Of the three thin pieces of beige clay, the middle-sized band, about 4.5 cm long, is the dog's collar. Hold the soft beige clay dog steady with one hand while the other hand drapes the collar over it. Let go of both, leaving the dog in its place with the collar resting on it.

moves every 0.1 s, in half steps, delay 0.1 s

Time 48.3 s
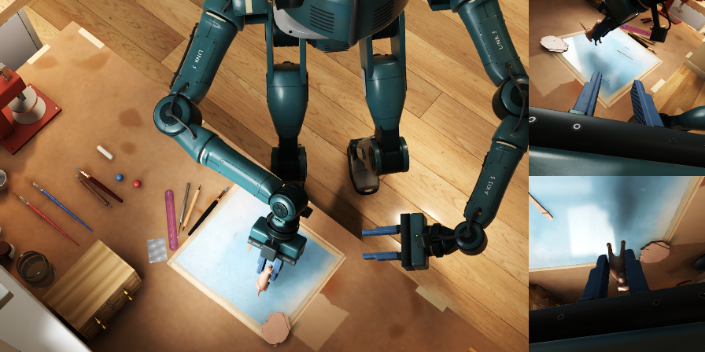C566 R490895369475588460585500448022e447846440 L541878380406534507504491599040e620839443

R499518492500524500500
R501516494500518500500
R501512496500514500500
R500510498500508500500
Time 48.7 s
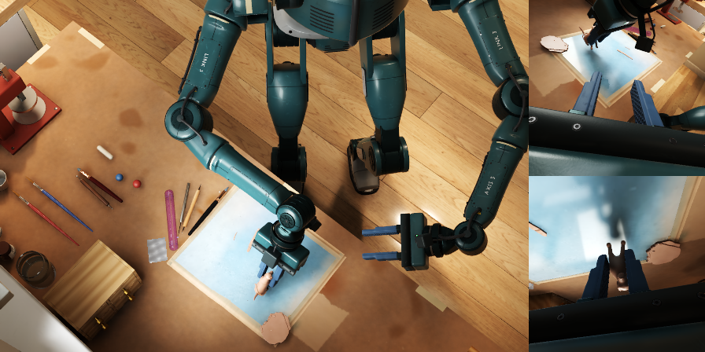C566 R490898368470588464578500437022e451847439 L541878380406534507504491599040e620839443

R500506498500504500500
hold
hold
R500504502
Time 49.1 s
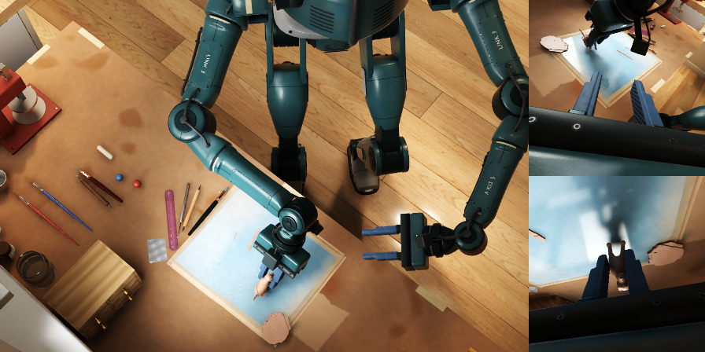C566 R490899367469588465576500435022e453848439 L541878380406534507504491599040e620839443

R500510502
R500512500
R500510500
R500508500
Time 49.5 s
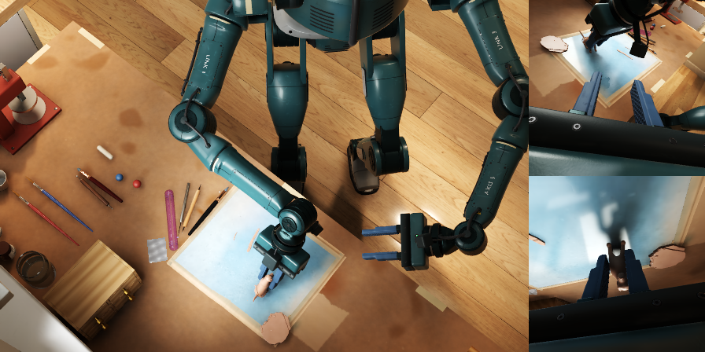C566 R490901368469588465576500435022e453849439 L541878380406534507504491599040e620839443

hold
hold
R500500500500502500522
hold
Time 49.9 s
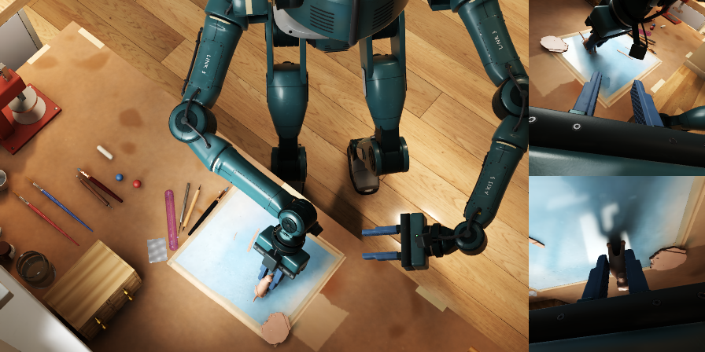C566 R490902368469588465575500434023e453849439 L541878380406534507504491599040e620839443

R500500498500500500500
hold
hold
hold
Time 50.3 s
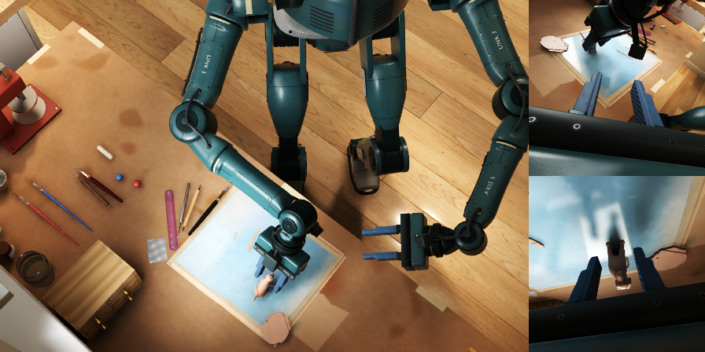C566 R490902367469588465575500434044e454849439 L541878380406534507504491599040e620839443

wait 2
R503490505
R509476510
R512464514
R515456519
R517434531
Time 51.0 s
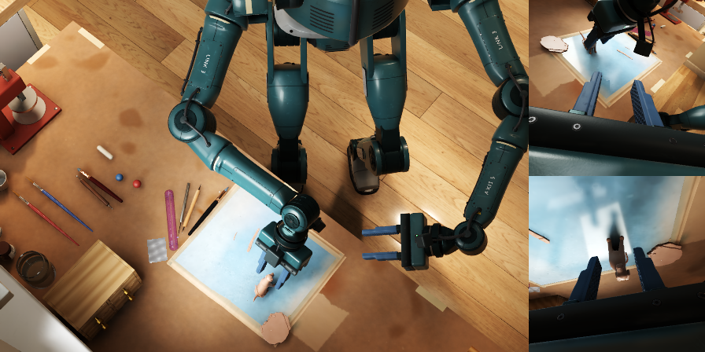C566 R492898369469588465575500434044e453848439 L541878380406534507504491599040e620839443

R517414543e481462495
R514408549e475446494
R510416548e477436492
R505432541e479438494
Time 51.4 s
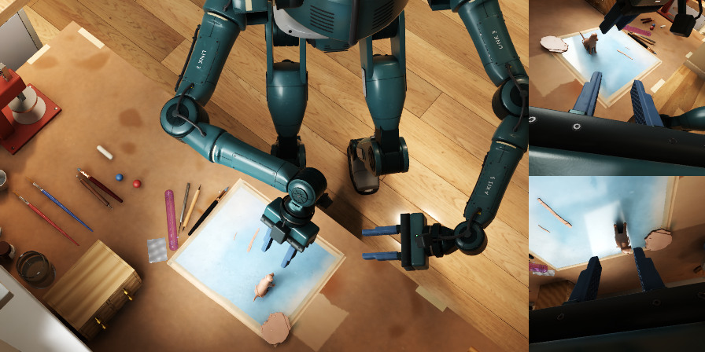C566 R495881378469588464576500434044e449840437 L541877380406534507504491599040e620839443

R501450533e480448499
R499474518e490472500
Re498490500
R500500500
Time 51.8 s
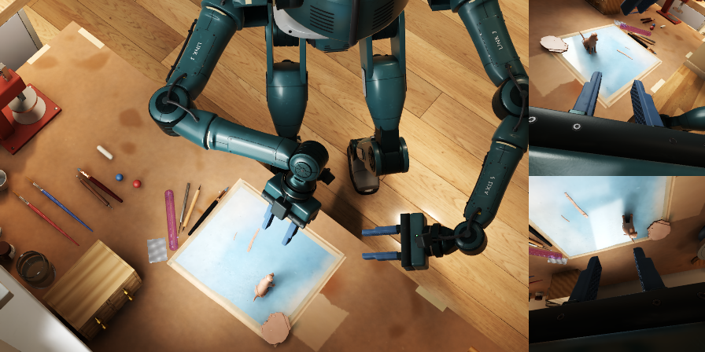C566 R496870385469588465576500434044e446830437 L541877380406534507504491599040e620839443

hold
hold
hold
R500500500
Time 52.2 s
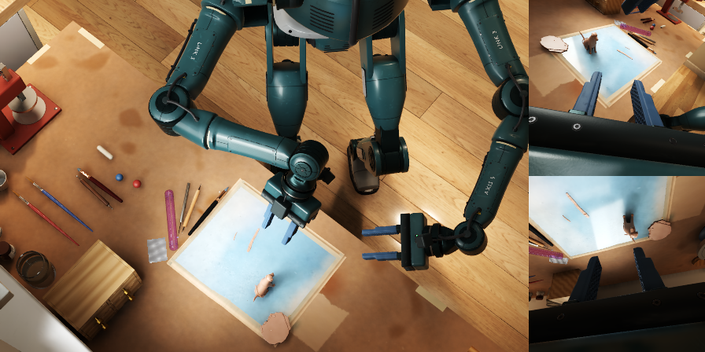C566 R496870385469588465575500434044e446830437 L541878380406534507504491599040e620839443

hold
hold
hold
hold
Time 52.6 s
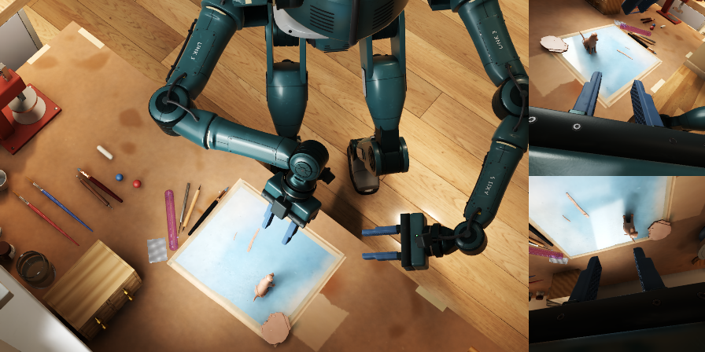C566 R496870385469588465575500434044e446830437 L541878380406534507504491599040e620839443

done
